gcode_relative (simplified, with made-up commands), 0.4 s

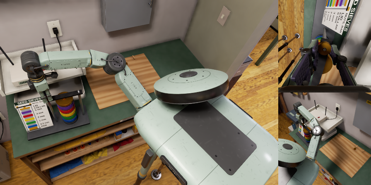R 649 369 1083, 0 0 -100, 99 -11 0, 27. Base. Camera -50 462 1975, 40 -44 -80, -64 -76 11

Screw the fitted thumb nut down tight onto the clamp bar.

G91 G1 X-0.5 Y-0.1 Z-0.1 A-0.1 B0.0 C0.3 S37.9
